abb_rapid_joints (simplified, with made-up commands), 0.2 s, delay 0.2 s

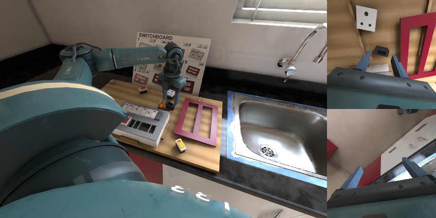R joints 116 2 84 76 66 100 99, 390 -546 301, 0 0 -100, 0 100 0, 110. L joints 80 72 -82 101 -93 90 36, 433 391 79, -1 0 -100, 13 -99 0, 55. Torso joints 386. Base. Head 47 43. Camera 85 61 468, 49 54 -69, 74 -68 0
T_ROB_R: MoveAbsJ [115.9,1.7,84.4,76.2,65.7,100.2,98.6], v10, fine, tool0;
T_ROB_R: g_MoveTo 110.0;
T_ROB_L: MoveAbsJ [79.6,72.2,-81.6,101.2,-93.3,89.6,36.3], v10, fine, tool0;
T_ROB_L: g_MoveTo 54.9;
Set_torso [385.8];
Set_base [0.0,0.0,0.0];
Set_head [47.4,43.4];

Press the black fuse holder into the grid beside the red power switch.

T_ROB_L: MoveAbsJ [79.2,72.2,-81.7,101.3,-93.8,88.9,36.6], v10, fine, tool0;
Set_base [0.1,0.0,0.0];
Set_head [47.3,43.3];
